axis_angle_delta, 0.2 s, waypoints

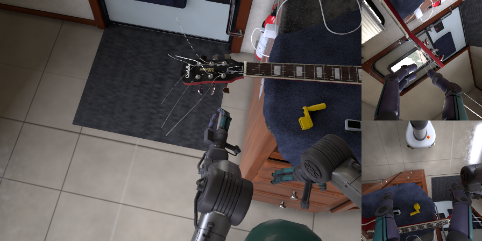R 326 -6 1154, 0 0 -100, 0 100 0, 83, tips 0 -50 96, 8 49 97, -8 49 97. L 506 178 1003, 96 12 -26, -28 57 -77, 15, tips 0 14 96, 8 -12 97, -8 -12 97. Camera 88 185 1961, 37 8 -93, 21 -98 0

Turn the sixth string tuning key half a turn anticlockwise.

right position: 0.0 0.0 0.0
left position: 2.5 -0.7 -1.1; rotation: 0.89 -0.43 -0.14 17.6; gripper: 1.6; thumb: 0.0 0.0 0.0; index: 0.0 0.0 0.0; middle: 0.0 0.0 0.0
